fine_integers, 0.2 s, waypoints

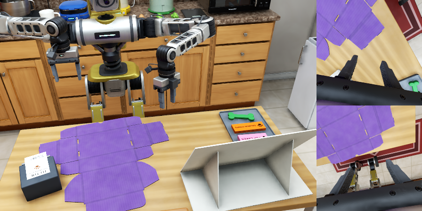R 396 -160 269, 2 0 -100, -2 -100 0, 78. L 477 229 156, 12 0 -99, -63 78 -8, 55. Base. Camera 1460 75 840, -81 10 -57, 13 99 -3
39625,-15968,26885,-31383,361,-243,7845,47743,22945,15648,-10140,28540,-627,5523,0,0,0

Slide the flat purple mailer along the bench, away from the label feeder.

42481,-18034,22784,-31303,907,-726,6245,50961,21233,11745,-11789,27662,-819,2723,7,-11,-3
